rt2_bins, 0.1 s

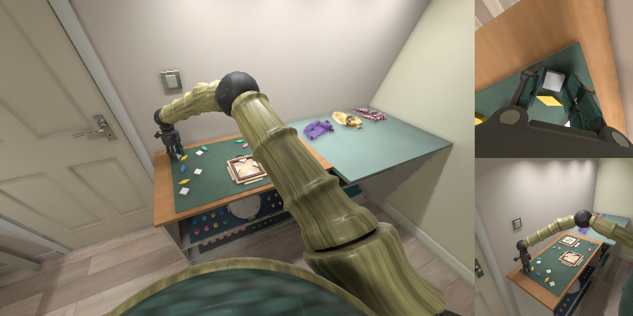R 857 236 41, 0 0 -100, 87 -50 0, 46. Base. Camera 133 -12 642, 73 -10 -68, -14 -99 0

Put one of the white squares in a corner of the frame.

0 128 128 127 128 128 128 151 128 128 128
